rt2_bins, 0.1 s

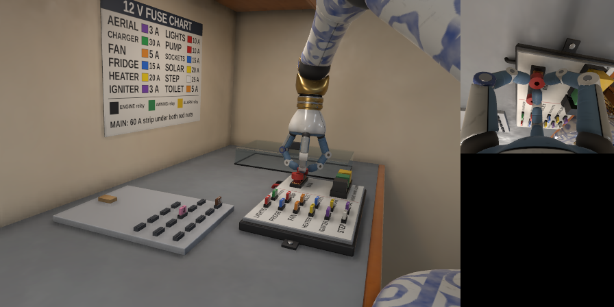R 505 -295 48, -3 8 -100, -100 9 3, 25, tips 0 -21 132, 17 10 132, -17 10 132. Base. Camera 145 435 254, 61 -76 -21, -77 -63 5

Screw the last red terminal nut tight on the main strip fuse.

0 128 128 128 128 124 170 199 128 128 128 128 128 128 128 128 128 128 128 128
